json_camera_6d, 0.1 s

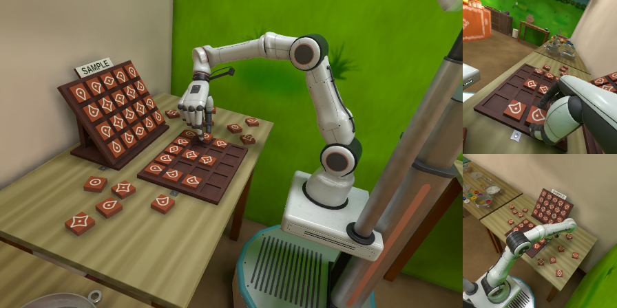R -100 -80 1109, 11 90 41, -32 43 -85, 26, tips 21 35 177, 21 99 178, 9 64 89, -14 60 79, -31 59 72. Base. Camera 602, 14 -83 -55
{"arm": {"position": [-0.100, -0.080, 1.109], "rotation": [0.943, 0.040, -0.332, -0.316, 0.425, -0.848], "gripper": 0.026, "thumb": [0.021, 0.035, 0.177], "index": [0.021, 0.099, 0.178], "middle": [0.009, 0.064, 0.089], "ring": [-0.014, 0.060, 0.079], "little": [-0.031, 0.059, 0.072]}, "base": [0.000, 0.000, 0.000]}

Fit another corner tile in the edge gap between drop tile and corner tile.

{"arm": {"position": [-0.100, -0.076, 1.113], "rotation": [0.940, 0.053, -0.337, -0.326, 0.430, -0.842], "gripper": 0.010, "thumb": [0.022, 0.049, 0.174], "index": [0.023, 0.086, 0.175], "middle": [0.009, 0.064, 0.089], "ring": [-0.014, 0.061, 0.079], "little": [-0.030, 0.059, 0.072]}, "base": [0.000, 0.000, 0.000]}
